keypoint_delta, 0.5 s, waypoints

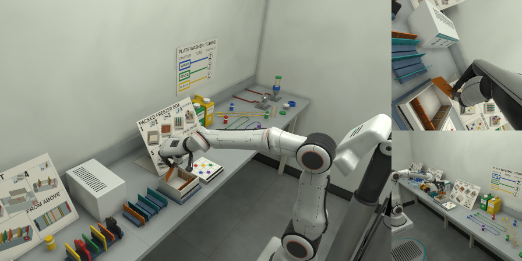R -74 807 1062, 2 90 43, -95 -12 30, 0, tips 21 57 176, 24 76 178, 9 64 89, -14 60 79, -31 59 72. Base. Camera 945, 2 50 86, 100 -4 0

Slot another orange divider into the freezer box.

R509510521514499499516498504t501510497i501490497m500500500r500500500l501500500 B500500500
